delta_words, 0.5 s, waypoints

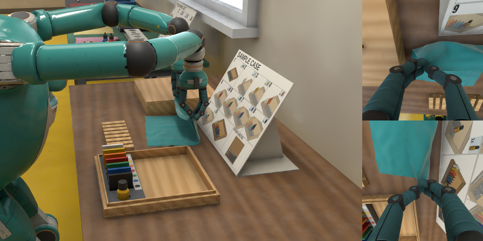R 40 534 1419, 1 100 1, 97 -2 24, 0, tips 0 -4 146, 12 -1 145, -12 8 148. L -9 529 1627, 0 100 7, 14 7 -99, 0, tips 0 9 145, 12 -1 146, -12 -4 147. Base. Camera 638, 0 36 93, 100 0 0

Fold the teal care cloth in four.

R left 96 down 18 near 4 cw 4 tipleft 1 open 1t500516490i500493497m500484493 L left 83 down 21 near 3 tipaway 9 cw 3 tipleft 2t500484492i500511495m500513494 B500500500
